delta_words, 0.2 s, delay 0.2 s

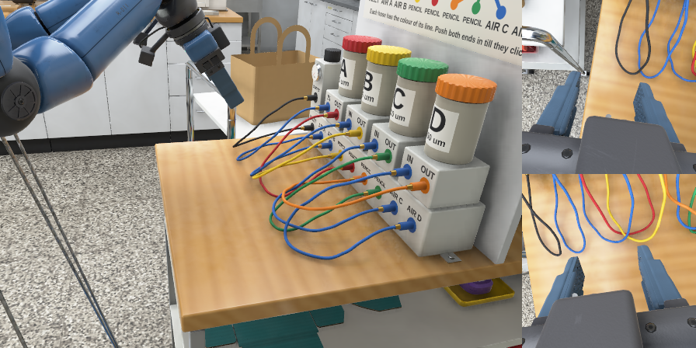R -46 235 777, 51 85 16, 27 1 -96, 60. L -100 234 950, 51 85 15, 27 0 -96, 60. Base. Camera 415, 2 46 89, 100 -5 0

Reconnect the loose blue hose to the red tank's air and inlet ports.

R left 5 near 4 tipnear 1 L right 1 tipaway 0
